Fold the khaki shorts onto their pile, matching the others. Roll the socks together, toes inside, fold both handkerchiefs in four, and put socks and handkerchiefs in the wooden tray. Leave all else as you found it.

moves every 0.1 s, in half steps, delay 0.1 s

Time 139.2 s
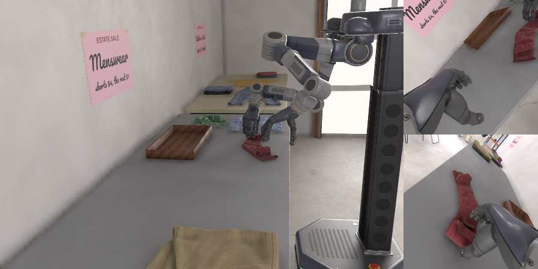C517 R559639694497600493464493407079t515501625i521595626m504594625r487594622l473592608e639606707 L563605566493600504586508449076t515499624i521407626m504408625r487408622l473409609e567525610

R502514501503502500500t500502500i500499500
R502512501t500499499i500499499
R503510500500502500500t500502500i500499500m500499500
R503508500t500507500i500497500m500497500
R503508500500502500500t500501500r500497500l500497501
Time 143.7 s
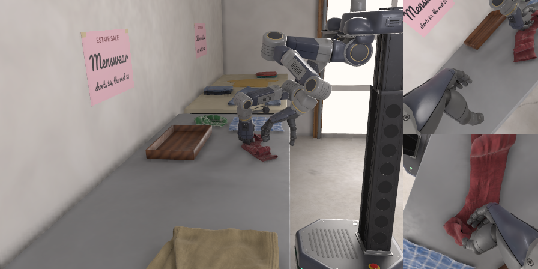C517 R555636683529543585486590459033t515523624i521571626m504571625r487572622l473574609e606586690 L563605565493600504586508449076t515499624i521407626m504408625r487408622l473409609e567525610

hold
hold
R503492502489500502500
R504486505481500506500
R506484509477500508500
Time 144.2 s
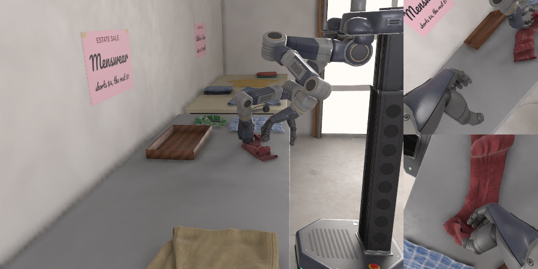C517 R555635683528548583485587454033t515523624i521571625m504571625r487572622l473574609e607586691 L563605565493600504586508449076t515499624i521407626m504408625r487408622l473409609e567525610

R506486509477502508500
R504486508477502508500
R504486508477502508500
R504488508477502508500
R504490508476500509500
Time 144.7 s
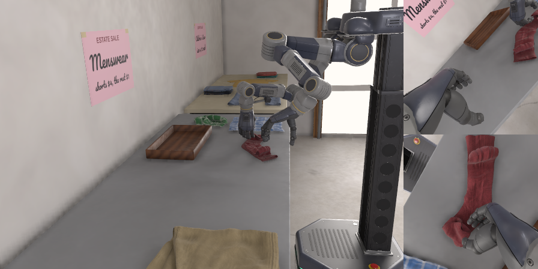C517 R555632685524568569477573436033t515523624i521571625m504571625r487572622l473574609e612593698 L563605565493600504586508449076t515499624i521407626m504408625r487408622l473409609e567525610

R504490511476502509500
R506492512474502508500
R508492516473502510500
R509492519473502510500t500499500
R512492521473502510500
